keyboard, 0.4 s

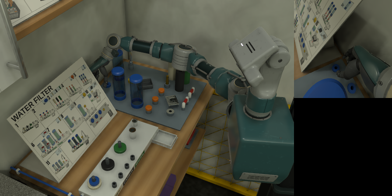R -244 882 1159, 3 96 -27, -97 -3 -23, 31, tips 15 15 124, 15 78 125, 7 43 74, -10 40 66, -21 40 59. Base. Camera 962, -1 64 77, 100 2 0

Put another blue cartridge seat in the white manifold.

> d1 f5 k1 l1 x1 thumb 0 2 0 index 0 -2 0
